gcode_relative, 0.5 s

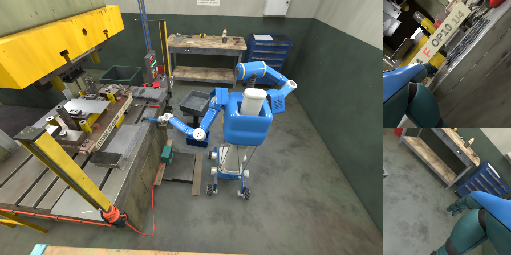R 562 -143 515, 0 0 -100, 100 0 0, 96, tips 15 -12 123, 21 106 124, 4 106 125. L -27 821 306, -7 47 -88, -4 -88 -47, 96, tips 16 36 106, 21 -131 106, 4 -131 108. Base. Camera -1070 326 1336, 71 7 -70, 11 -99 0

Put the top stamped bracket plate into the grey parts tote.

T2 G91 G1 X-2.2 Y-20.8 Z-0.4
T2 M100 (index) 0.0 1.3 -0.1
